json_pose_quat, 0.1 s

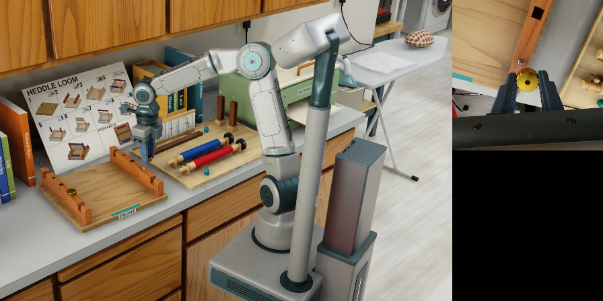R 512 65 121, 0 0 -100, 16 -99 0, 26. Base. Camera -546 1293 1017, 47 -75 -47, -83 -55 5
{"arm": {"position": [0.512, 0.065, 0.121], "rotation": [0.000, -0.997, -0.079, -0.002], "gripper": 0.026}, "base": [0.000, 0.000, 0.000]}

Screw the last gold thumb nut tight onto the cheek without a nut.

{"arm": {"position": [0.517, 0.070, 0.112], "rotation": [0.000, -0.997, -0.078, -0.002], "gripper": 0.016}}
